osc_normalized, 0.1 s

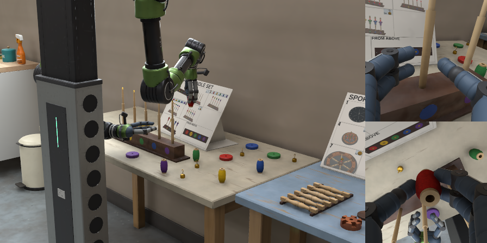R 467 -58 234, -2 -5 -100, -50 -87 5, 18, tips 0 -18 145, 12 18 146, -12 16 146. L 322 40 115, 86 -51 6, -51 -86 2, 26, tips 0 22 146, 12 -21 147, -12 -21 146. Base. Camera -1176 -1563 740, 70 66 -26, 69 -73 0

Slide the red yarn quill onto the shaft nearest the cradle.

[-0.041, 0.135, 0.044, -0.003, -0.005, 0.045, 0.96, 0.000, 0.000, 0.000, 0.000, 0.000, 0.000, 0.000, 0.000, 0.000, 0.000, 0.000, 0.000, 0.000, 0.000, 0.000, 0.58, 0.000, 0.000, 0.000, 0.000, 0.000, 0.000, 0.000, 0.000, 0.000, 0.000, 0.000, 0.000]
